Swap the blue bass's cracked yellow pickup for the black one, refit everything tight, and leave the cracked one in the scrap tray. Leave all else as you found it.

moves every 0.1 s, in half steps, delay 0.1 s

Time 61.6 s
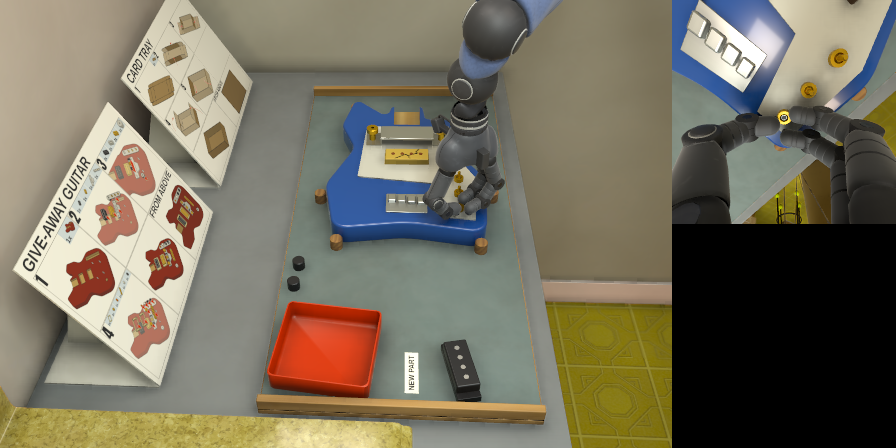C542 R543711497500600500574500567005t500484659i515515661m485506658e622585561

R504498498500486500500t500498500i500502500m500502500
R502500498500512500500t500496500i500504500m500504501
R498500496500546500500t500495500i500505500m500505500e500510506
R496498496500576500500i500503500m500509501
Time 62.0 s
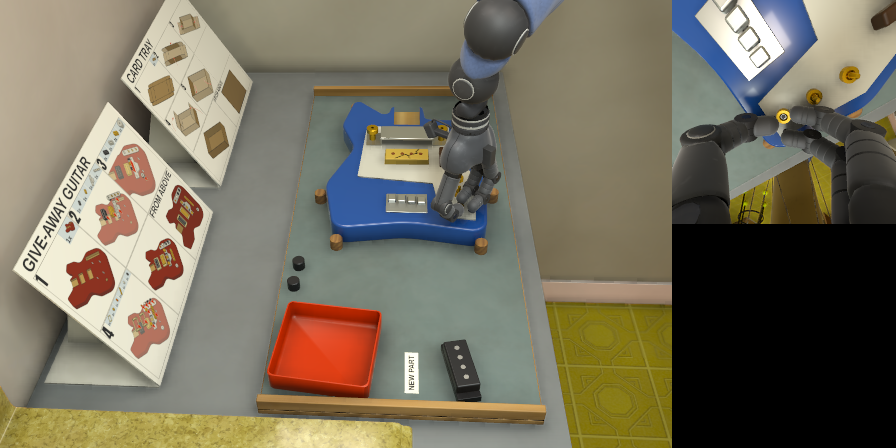C542 R544712497500600500579500561011t500480659i515518661m485509658e622586561

R494496494502592500500t500499499m500509501
R494496496502596500500t500501500m500507502e494516506
R494498496502596500500i500500499
R496498498502596500500t500501500e496518506
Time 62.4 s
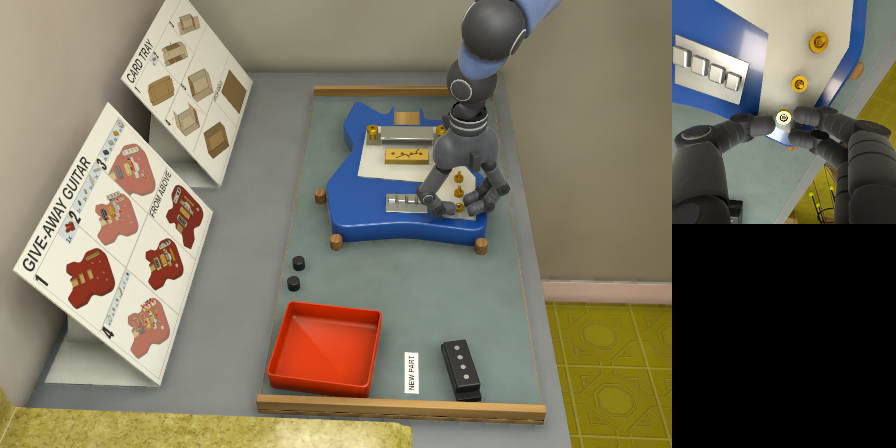C542 R542711497500600500600500495017t500479659i515519661m485518660e621589562

R496498500500596500500
R496496500500596500500e500518508
R496498500500594498500
R496498500502594498500e496516506
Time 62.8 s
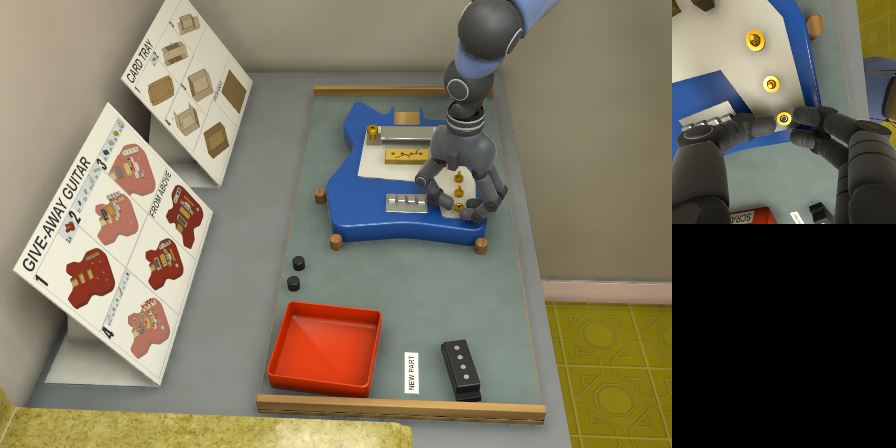C542 R541711497500600499572500430017t500479658i515519660m485518660e620592563

R498498502502596500500t500502500i500499500m500499500
R498496502502572500500t500505500i500495500m500495500
R500496500500540500500e502506504
R500498498500518500500t500504500i500495500m500495500
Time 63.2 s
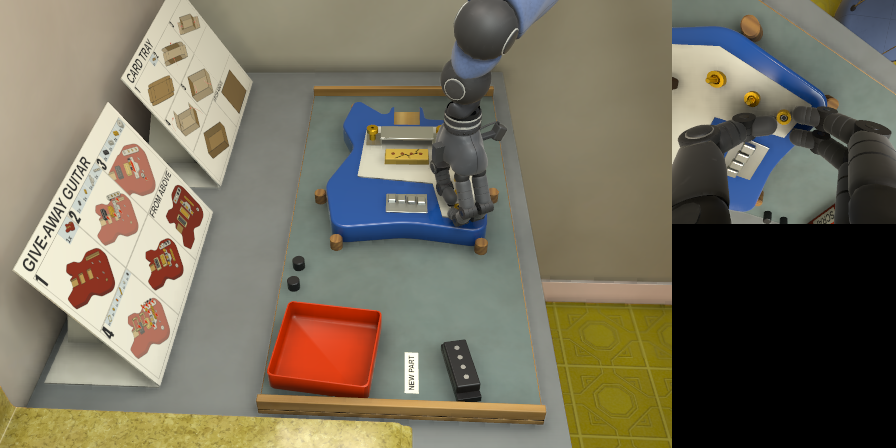C542 R540711498500600500527500404010t500483659i515516660m485515660e620595564

Rt500499500i500495500m500495500
Ri500500499m500495500
R502498498i500501499m500495500
Rt500501499i500499499m500501500
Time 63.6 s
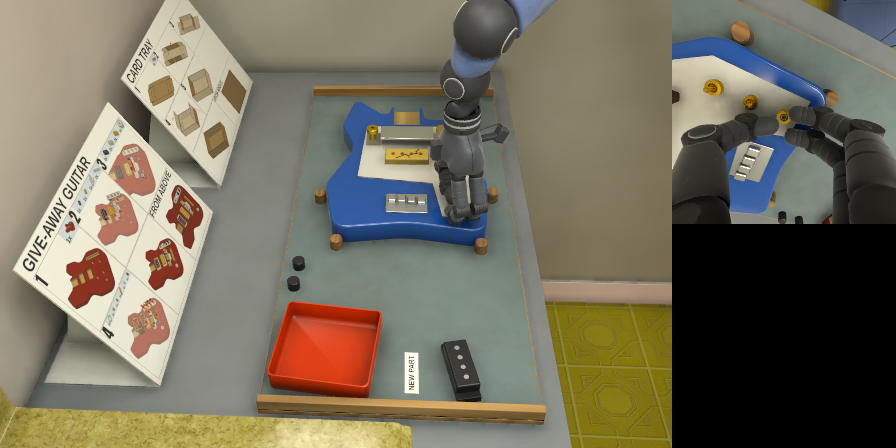C542 R541711498500600500524500403008t500482659i515515660m485510660e620594564

R502498498500492500500t500503499i500497499m500500499
R502496496500482500500t500505497i500494498m500498498
R502496494500456500500t500506497i500493498m500496498
R504498494500424500500e500492496
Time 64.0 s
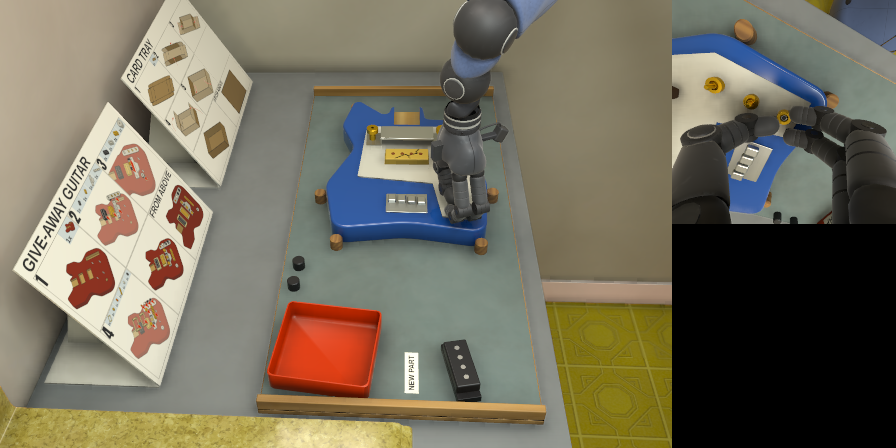C542 R541711498500600500534500406007t500483658i515515660m485509659e620594564

R504498492500406502500
R506498492500404502500t500506497e504488496
R506498494498404500500i500492497e504486496
R508498496500404500500m500499500
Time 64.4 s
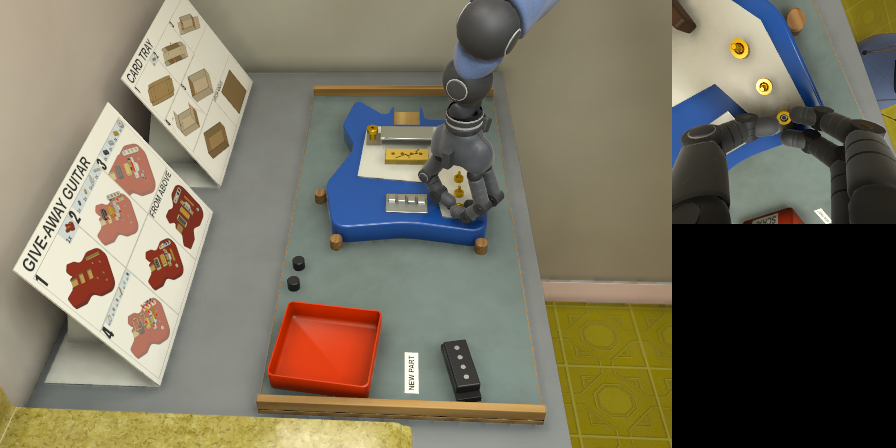C542 R541711497500600500586500449005t500483659i515515661m485506658e620590562

R508498496500404500500
R508498498500406500500e504490498
R508498498498406500500e506488498
R508498500498406502500e508490498
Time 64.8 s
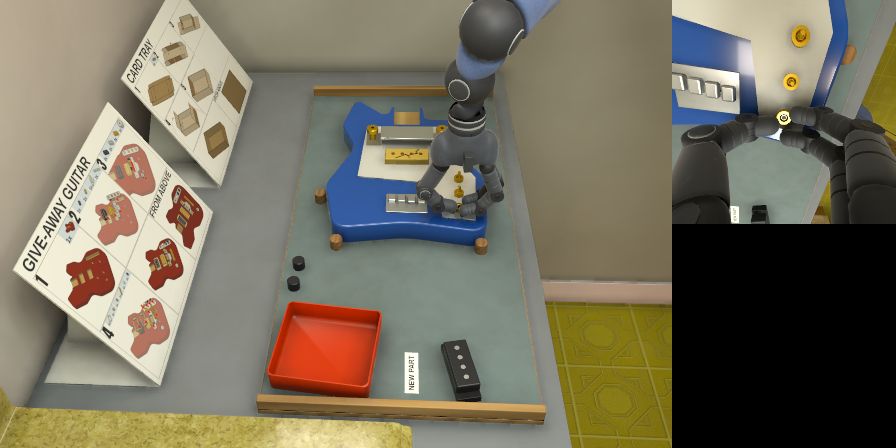C542 R543711497500600500596500527005t500483659i515515661m485506658e621587561

R508498500500406502500t500506497i500494497e508490498
R506498500500426500500t500502499i500497499e504494498
R504498500500456500500t500499500i500501500m500501500
R502498498500490500500t500498500i500502500m500502500
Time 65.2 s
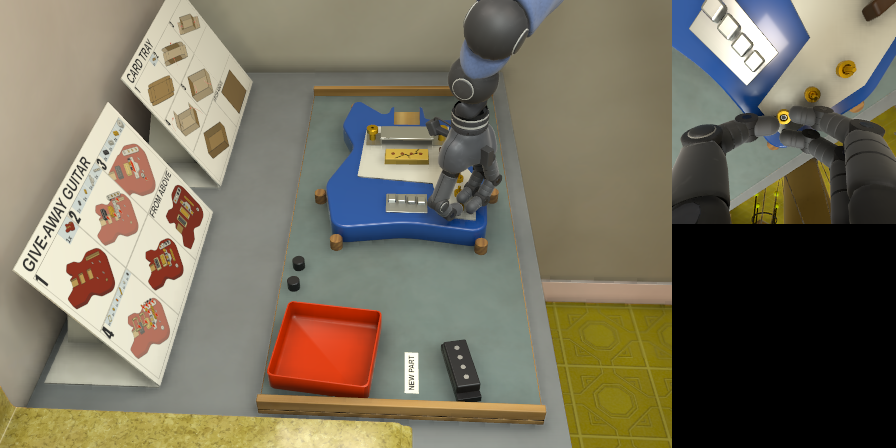C542 R544711497500600500571500571005t500483659i515515661m485506658e622585560

R502500496500516500500t500496500i500504500m500504500
R498498496500548500500t500495500i500505500m500505500
R496498496500576500500t500497500i500503500m500510501e496514506
R496498496502592500500t500499500m500509502
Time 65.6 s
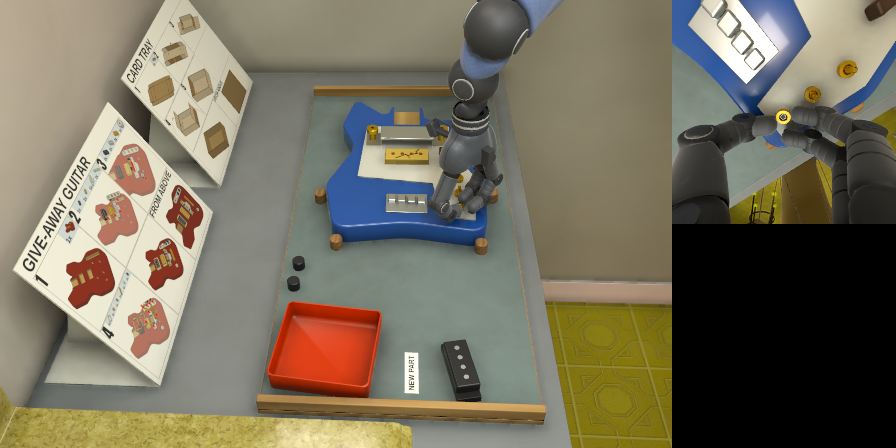C542 R543711497500600499584500554013t500479659i515519661m485510658e622587561

R494496494502596500500t500501500m500507502
R494498496502598500500i500500499m500504501e496518506
R494498498502600500500
R494496500502598500500e498518508
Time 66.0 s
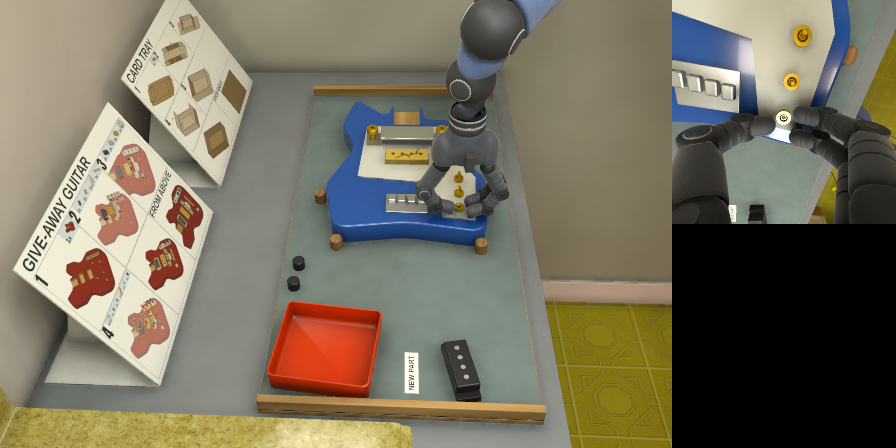C542 R542711497500600500597500475017t500479659i515519660m485518660e620590562

R496496500500596500500t500503500i500498500m500499500
R498498500500574500500t500506499i500495500m500495500e500514506
R500498498500542500500
R500496498500518500500t500504500i500495500m500495500
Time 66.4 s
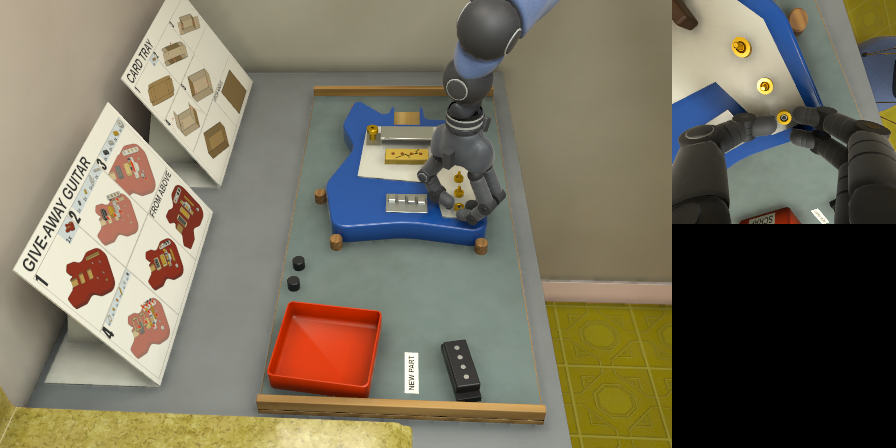C542 R541711497499600500570500429010t500483659i515516660m485515660e620592563

Rt500498500i500499500m500495500
hold
Ri500500499m500495500
Rm500495500
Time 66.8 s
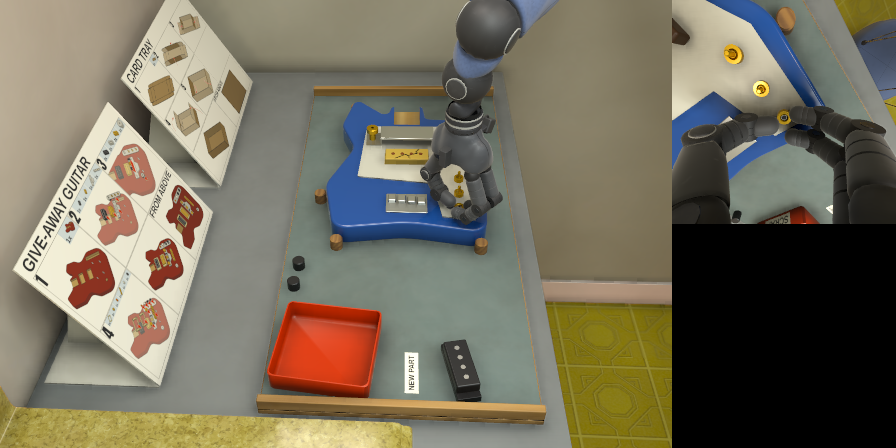C542 R541711497500600500568500427009t500482659i515515660m485511660e620592563

R502498496500498500500t500503499i500498499m500500499
R502498496500490500500t500505498i500496499m500500499
R502496496500474500500t500507497i500494498m500498498
R504496496500444500500
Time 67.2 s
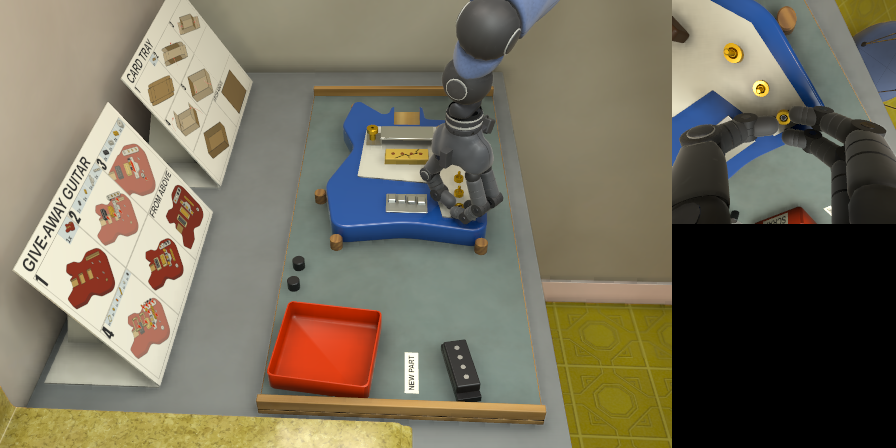C542 R541711497500600499575500434006t500483658i515515660m485509659e620592563

R506498496500416500500t500506497i500493497e502488496
R508498496500404500500t500506497m500498499
R508498496500404502500e504488496
R508498498500404502500t500507497e506488496
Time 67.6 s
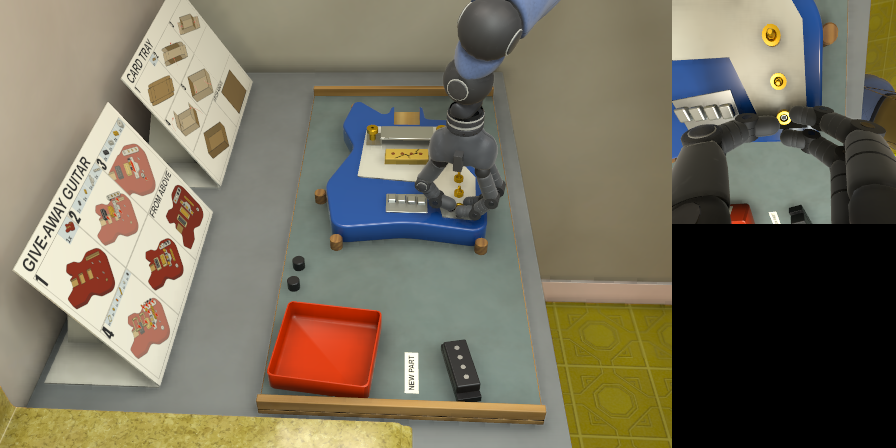C542 R542711497500600500600500494005t500483659i515515660m485506658e621589562

R508498498500402500500e506488498
R508498500498402500500e506490498
R506498500498410500500t500505498i500495498e506490498
R506498500500434500500t500501499i500498499
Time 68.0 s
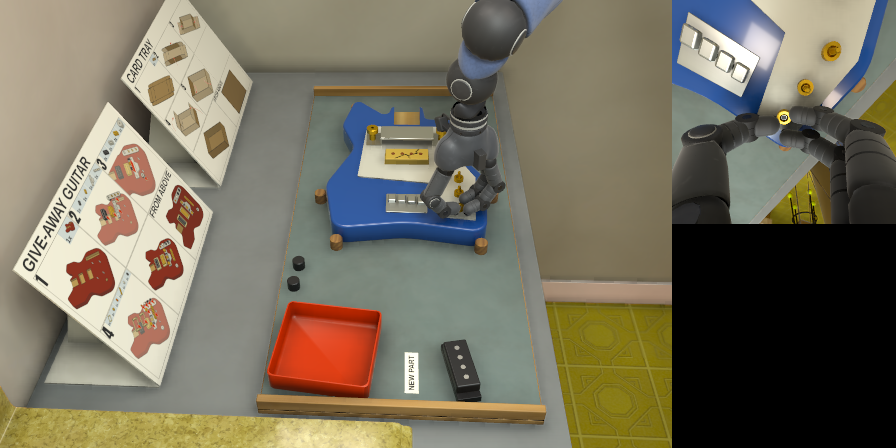C542 R543711497500600499583500556004t500483659i515515661m485505657e622585561

R504498500500466500500t500499500i500501500m500501500
R502500498500498500500t500497500i500503500m500503500
R500498496500526500500t500496500i500504500m500504500
R498498496502558500500t500495500i500505500m500506500
